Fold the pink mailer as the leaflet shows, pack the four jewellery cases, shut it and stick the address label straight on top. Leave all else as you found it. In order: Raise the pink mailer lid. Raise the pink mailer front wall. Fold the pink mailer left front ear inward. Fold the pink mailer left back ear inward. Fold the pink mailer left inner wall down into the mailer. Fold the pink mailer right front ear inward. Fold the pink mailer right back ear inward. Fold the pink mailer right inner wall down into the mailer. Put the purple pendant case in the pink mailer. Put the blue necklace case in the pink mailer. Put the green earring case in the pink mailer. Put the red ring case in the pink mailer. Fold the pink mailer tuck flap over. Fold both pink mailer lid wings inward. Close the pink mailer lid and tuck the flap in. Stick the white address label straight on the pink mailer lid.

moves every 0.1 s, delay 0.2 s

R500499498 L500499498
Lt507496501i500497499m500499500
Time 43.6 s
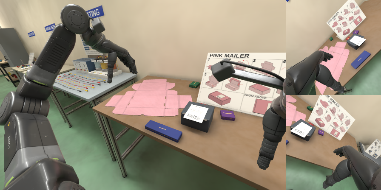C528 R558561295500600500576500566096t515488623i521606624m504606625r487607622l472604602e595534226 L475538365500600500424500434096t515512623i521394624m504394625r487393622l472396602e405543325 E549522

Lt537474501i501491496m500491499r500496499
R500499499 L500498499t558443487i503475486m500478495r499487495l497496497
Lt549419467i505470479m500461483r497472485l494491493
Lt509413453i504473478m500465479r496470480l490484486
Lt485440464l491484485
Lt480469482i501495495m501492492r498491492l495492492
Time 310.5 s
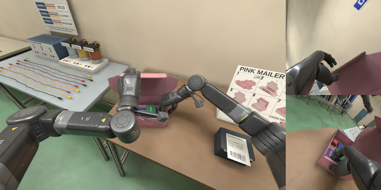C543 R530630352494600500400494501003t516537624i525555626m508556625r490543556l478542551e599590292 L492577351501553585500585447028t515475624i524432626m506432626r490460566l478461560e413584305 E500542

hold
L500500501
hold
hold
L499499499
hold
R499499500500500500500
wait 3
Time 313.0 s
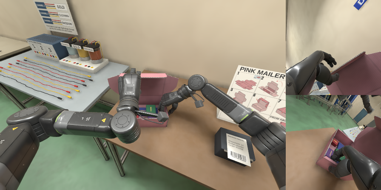C543 R530629352494600500400494501011t515533624i525559626m508559625r490543556l478542551e600590292 L492577351501553585500585447029t515475624i524431626m506431626r490460566l478461560e413584304 E500542

Rt500498500
Rr500500504l500500503
Rr500500502l500500502 L498499500
R500496499r500500502 L490499505495502497500
R501491498l501500501 L480499512490505492500
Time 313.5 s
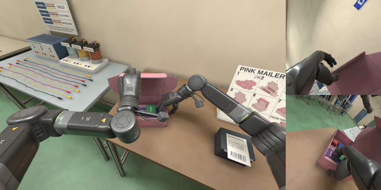C543 R530629352494600500400494501031t515524624i524570625m507570626r490541563l478539557e600590292 L492577351501553585500585447029t515475624i524431626m506431626r490460566l478461560e413584304 E500542

R502479498500501500500l501500501 L474499516486507489500
R502469499499502500500r500499501 L472500516485507489500
R506464502497507503500 L472500516485507489500e463487480
R512466504494512505500 L472500516485506488500e464486479
R516471506493516507500 L473500516486506488500e468486479
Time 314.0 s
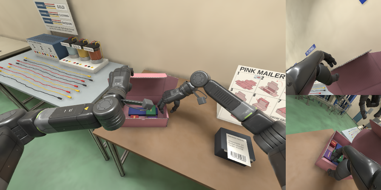C543 R531623352494600500400494503031t515524624i524570625m507570626r490541565l479539559e601588292 L484578356514566574504574433029t515475624i524431626m506431626r490460566l478461560e401582299 E500542

R518477506493517507500 L474502516486507489500
R518480506493518508500 L474503517485507489500
R517482506493518508500 L473503517485507489500
R517483506493517507500 L474504516486507489500
R517484506493517507500 L474505516486507489500
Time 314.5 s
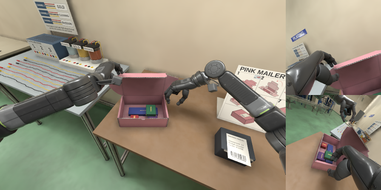C543 R538609354482598492405485529031t515524624i524570625m507570626r490540566l479539559e607584289 L472580364535577553508554416029t515475624i524431626m506431626r490460566l478461560e385575289 E500542

R517484506493517507500 L474506516485506488500
R517483505493517508500 L474507517485506488500
R518482505493517508500 L474507517485507489500
R518483505493517507500 L474507517486507489500
R517484506493517507500e512492489 L475507516486506489500
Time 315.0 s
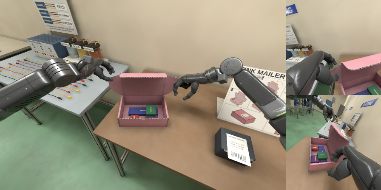C543 R545601358467594488421479557031t515524624i524570625m507570626r490540566l479539559e613583284 L460583372555579527506529404029t515475624i524431626m506431626r490460566l478461560e379570282 E500542

R516484506493517507500 L477507515487506489500e505500506
R514484507493518508500 L484504510491504492500
R512486508493518508500 L493500504496502496500
R509488510493517508500 L499499499
R506489511493517507500
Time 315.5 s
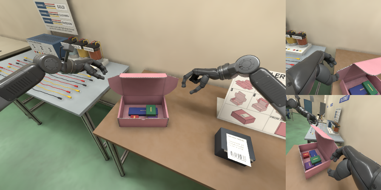C543 R553593361452587489444479580031t515524624i524570625m507570626r490540566l479539559e618579279 L449587380570571505499507400029t515475624i524431626m506431626r490460566l478461560e380569284 E500542

R502491514493517507500
R499493516493517507500
R496495518493517507500
R494496519493517507500
R492498519493517507500
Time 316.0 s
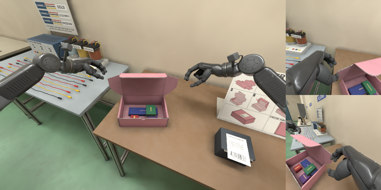C543 R555588368438579495472484595031t515524624i524570625m507570626r490540566l479539559e619578278 L448587380571571504499506400029t515475624i524431626m506431626r490460566l478461560e380569284 E500542

R492497518494516507500
R494498512496512505500
R497498506
hold
R500499499500501500500
